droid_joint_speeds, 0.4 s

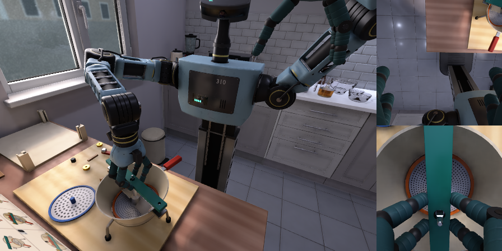R joints 105 27 -104 91 -77 82 76, 491 -85 1026, 0 0 -100, -97 25 0, 20, tips 19 -18 130, 19 18 130, -19 18 131, -19 -18 131. L joints -6 147 46 83 -30 114 -54, 344 226 1382, 0 0 -100, 0 -100 0, 112, tips 19 66 131, 19 -66 131, -19 -66 131, -19 66 131. Torso joints 732. Base. Camera 751 203 1422, -78 -36 -51, -44 90 4

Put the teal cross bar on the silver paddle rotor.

[-0.07, -0.01, -0.04, 0.01, -0.06, -0.08, 0.02, 0.96, 0.000, -0.008, 0.003, 0.000, 0.012, 0.007, 0.000, 0.015, 0.010, 0.000, -0.013, 0.007, 0.00, 0.00, 0.00, 0.00, 0.00, 0.00, 0.00, 0.00, 0.000, 0.000, 0.000, 0.000, 0.000, 0.000, 0.000, 0.000, 0.000, 0.000, 0.000, 0.000, 0.000, 0.000, 0.000, 0.000]
